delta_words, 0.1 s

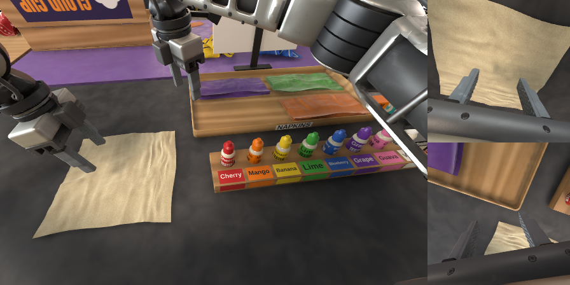R -64 236 391, 7 99 8, 64 1 -77, 65. L -254 301 242, 23 97 3, -13 0 99, 63. Base. Head -8 48. Camera 369, 0 74 67, 100 0 0

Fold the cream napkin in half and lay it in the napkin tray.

R left 15 down 6 near 34 tipnear 2 cw 7 tipleft 5 close 3 L left 21 near 8 tipaway 0 close 2 E499499
